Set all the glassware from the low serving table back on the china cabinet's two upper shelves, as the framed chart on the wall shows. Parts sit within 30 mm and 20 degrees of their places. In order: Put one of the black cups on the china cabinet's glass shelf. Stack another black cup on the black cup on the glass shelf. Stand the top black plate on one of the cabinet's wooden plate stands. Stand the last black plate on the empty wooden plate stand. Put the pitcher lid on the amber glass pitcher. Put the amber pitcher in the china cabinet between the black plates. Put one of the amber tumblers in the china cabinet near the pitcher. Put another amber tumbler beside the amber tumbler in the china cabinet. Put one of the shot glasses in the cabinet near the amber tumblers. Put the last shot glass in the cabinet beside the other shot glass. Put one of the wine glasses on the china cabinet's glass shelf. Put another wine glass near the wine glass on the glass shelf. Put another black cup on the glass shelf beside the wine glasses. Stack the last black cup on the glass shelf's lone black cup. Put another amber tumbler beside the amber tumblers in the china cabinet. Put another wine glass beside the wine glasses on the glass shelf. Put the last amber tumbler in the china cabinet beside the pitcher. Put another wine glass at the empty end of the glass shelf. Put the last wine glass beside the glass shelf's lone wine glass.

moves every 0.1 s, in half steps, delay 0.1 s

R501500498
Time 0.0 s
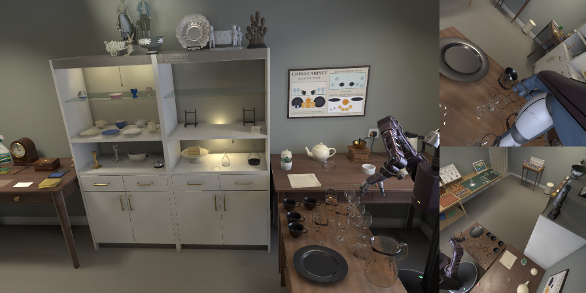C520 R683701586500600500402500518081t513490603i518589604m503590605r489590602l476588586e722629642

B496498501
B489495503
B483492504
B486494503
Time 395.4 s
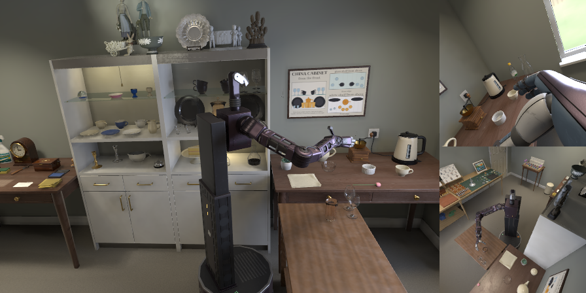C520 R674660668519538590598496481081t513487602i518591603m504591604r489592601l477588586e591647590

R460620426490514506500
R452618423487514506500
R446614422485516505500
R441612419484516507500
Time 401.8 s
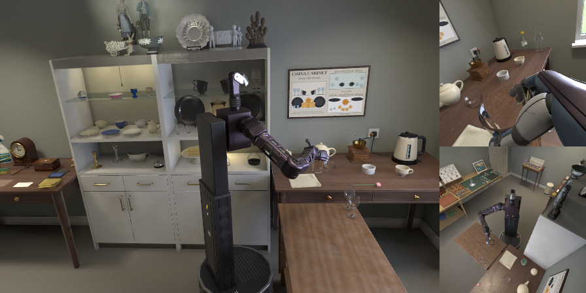C520 R641681680495558581600501506064t513500605i517577606m503576605r489575602l477587586e580658587

R444412604500452500500
R434412600503456499500
R424412594503456499500e554482555
R419418582501460498500
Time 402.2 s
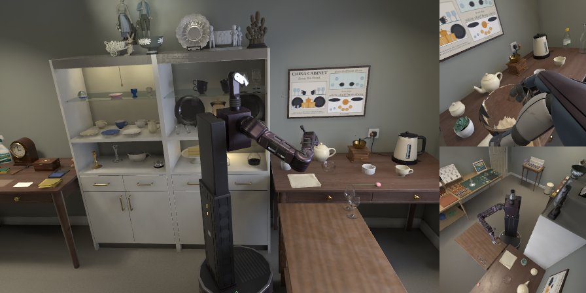C520 R628665699470558576593501536064t513500605i517577606m503576605r489575602l477587586e592653595

R419424571501464498500
R430440556500472500500
R446456540500478500500
R466472526500486500500
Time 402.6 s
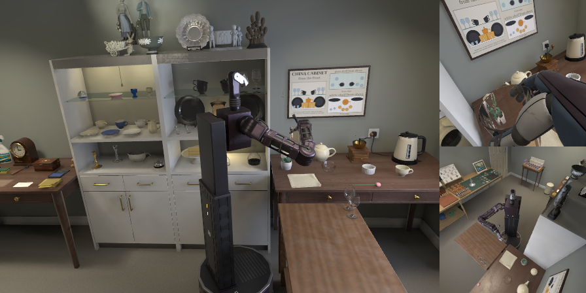C520 R613652712454558567583501556064t513500605i517577606m503576605r489575602l477587586e601651606

R483486513
hold
hold
Rt499532498m500487499
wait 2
R496498502
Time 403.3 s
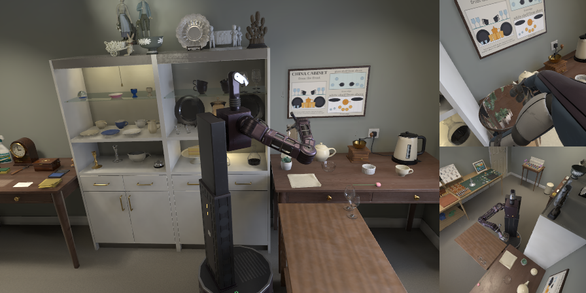C520 R610649714451558565580501560064t512500605i517577606m503576605r489575602l477587586e603650609

hold
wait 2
B498502504
R497500501 B492507514
B484514530
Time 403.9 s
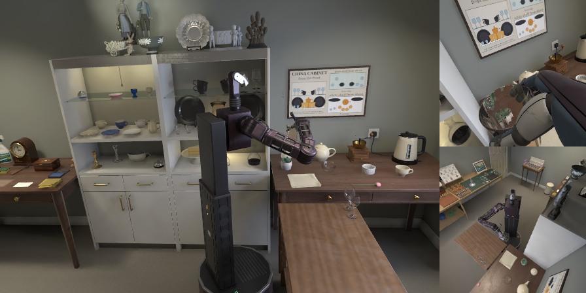C520 R609650715450558565580501560064t512500605i517577606m503576605r489575602l477587586e603650610

B475520545
B468526557
B463530566
B460532571
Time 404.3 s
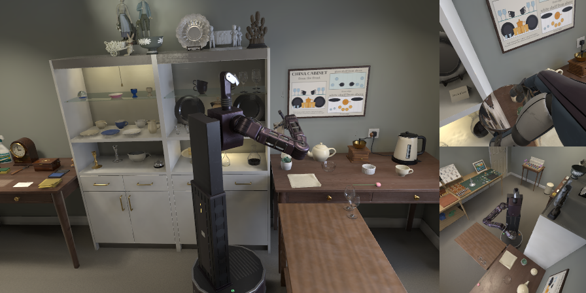C520 R588650733442558557570501571064t512500605i517577606m503576605r489575602l477587586e597650626

R498498499 B459532573
B460531570
B464528564
B470524553
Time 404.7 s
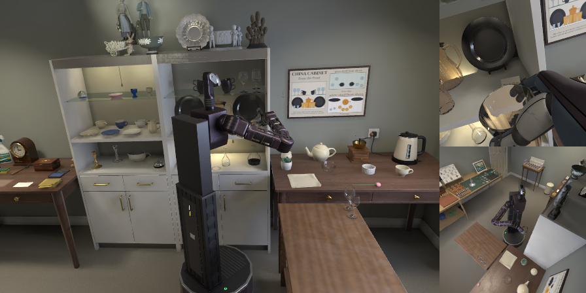C520 R552649754431558544554501584064t512500605i517577606m503576605r489575602l477587586e584650651

B478519541
B486512526
hold
hold
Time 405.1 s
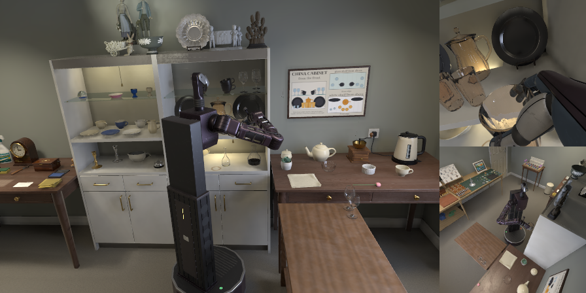C520 R532649761427558536545500589064t512500605i517577606m503576605r489575602l477587586e573650664

R505500503 B500500500
R495500527
R480498558502500501500
R473498593501500503500
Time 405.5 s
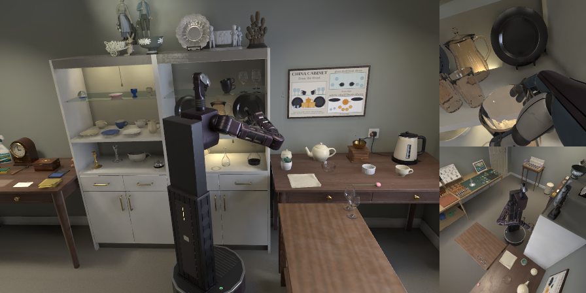C520 R532650764427558536545501589064t512500605i517577606m503576605r489575602l477587586e573650666

R475502618501500505500
R473502633501500505500
R471502636502502504500
R470500638502502504500
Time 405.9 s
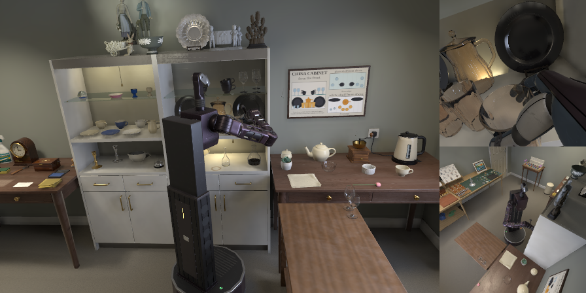C520 R528650788425555536544502590064t512500605i517577606m503576605r489575602l477587586e568653687

R469500635502502504500
R473502625502502504500
R475506609502502504500
R484518570t501531498i500487501
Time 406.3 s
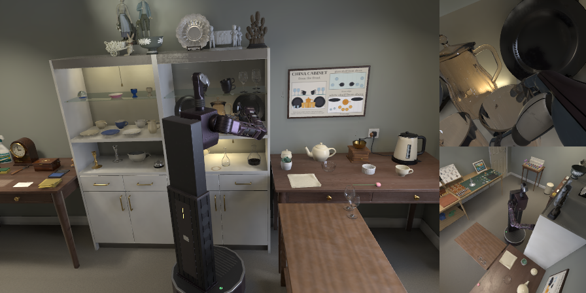C520 R522651814423552537544502590064t512500605i517577606m503576605r489575602l477587586e556649710

R491526534
R499522509
R500508500
hold
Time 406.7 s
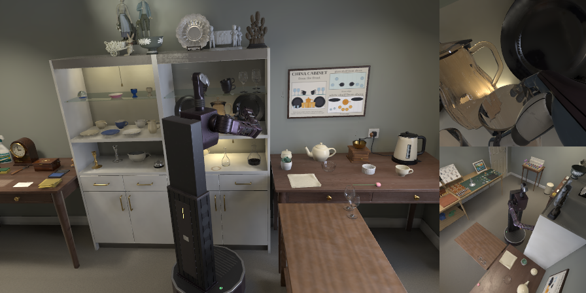C520 R521654821423551538544501590064t514500605i518577606m503576605r489575602l477587586e549649718

hold
Rt499524500i500490501m500490500r500494500
R498502499t499508501i500497501m500497500r500498500
Rt500499500i500501500m500501500r500501500l500501499
Rt500497500i500503500m500503500r500503500l500503498
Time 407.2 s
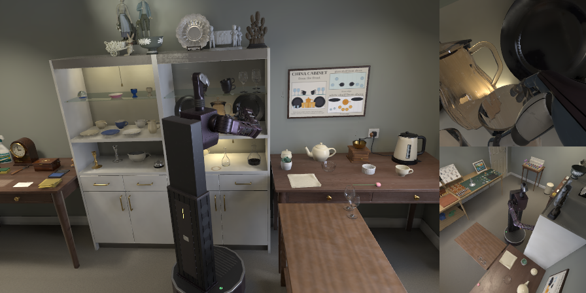C520 R521654821423551538545501589066t514499605i518579606m504576605r489575602l477587586e549649718

Rt500496500i500504500m500505500r500505500l500505497
R502498497t499493499i500509498m500513500r500514500l500506496
R519482488t499493498m500510500r500511500l500502499
R539466477i500504499l500497502
